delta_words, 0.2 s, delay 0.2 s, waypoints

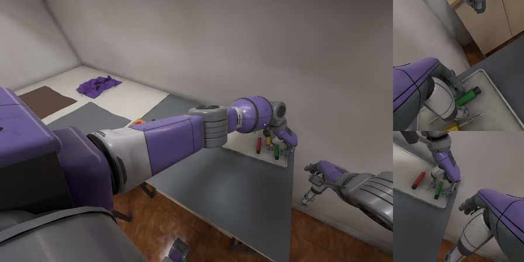R 344 412 144, 0 100 0, 57 0 82, 96, tips 15 -12 123, 21 106 124, 4 106 125, -13 107 122. L 367 502 327, 2 100 6, -93 0 36, 27, tips 15 -26 125, 24 -68 126, 6 -68 125, -10 -40 66. Base. Head 34 49. Camera 1328, 0 75 66, 100 0 0

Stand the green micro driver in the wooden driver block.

R down 1 L down 7 near 1 tipaway 0 open 1t500501499i500500500m500500500r500500500 B499500500 E500500
